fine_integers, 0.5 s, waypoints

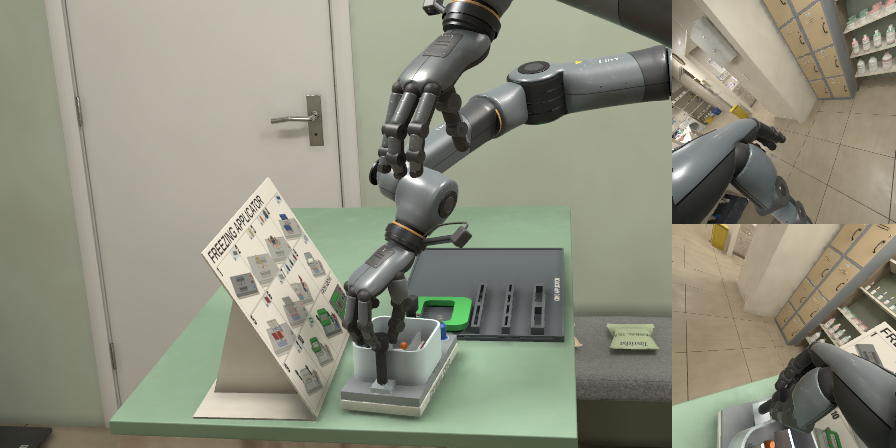R 664 58 120, 0 0 -100, 88 47 0, 17, tips 17 28 123, 25 60 125, 6 63 124, -14 43 56. L 602 337 462, 0 0 -100, -71 -70 0, 96, tips 17 13 122, 29 -106 123, 6 -107 125, -18 -107 121. Camera 683 1517 748, 2 -96 -29, -100 0 -7
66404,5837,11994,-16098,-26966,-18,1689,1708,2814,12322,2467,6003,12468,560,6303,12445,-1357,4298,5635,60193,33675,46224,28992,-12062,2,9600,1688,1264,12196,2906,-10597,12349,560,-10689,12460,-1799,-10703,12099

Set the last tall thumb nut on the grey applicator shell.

66768,5761,11854,-26425,-16888,52,189,1904,4745,11735,2366,4883,12067,560,5292,12028,-1349,4306,5637,60187,33661,46234,28991,-12068,3,9600,1684,1263,12196,2906,-10597,12349,560,-10689,12460,-1799,-10703,12099
